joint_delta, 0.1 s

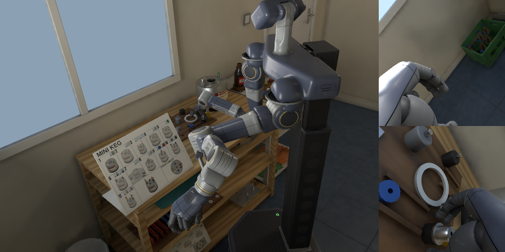R joints 43 3 -8 100 -30 -74 14, 328 -504 34, -31 -22 -93, 57 -82 0, 45, tips 15 17 124, 23 77 126, 6 77 125, -10 40 66, -22 39 59. L joints 3 73 69 97 -38 -98 -65, 445 502 257, 0 0 -100, -95 -33 0, 45, tips 15 -17 124, 24 -76 126, 7 -77 125, -10 -40 66, -21 -39 60. Torso joints 603. Base. Camera 406 1125 979, 1 -85 -52, -100 4 -8

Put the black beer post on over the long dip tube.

R500497501494499509504501t499500500r500500500l500500500 L500500500500500500500499t500500500i500500500r500500499l500500500 B500500500
